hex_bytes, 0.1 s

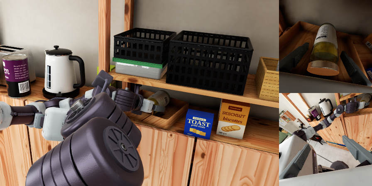R -125 259 447, -39 43 81, 92 26 31, 104. L 79 478 1014, 50 42 76, 83 0 -55, 102. Camera 526, 2 38 92, 100 -6 0

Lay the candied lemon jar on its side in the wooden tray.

8008008008008008000008398267507D685E81A042
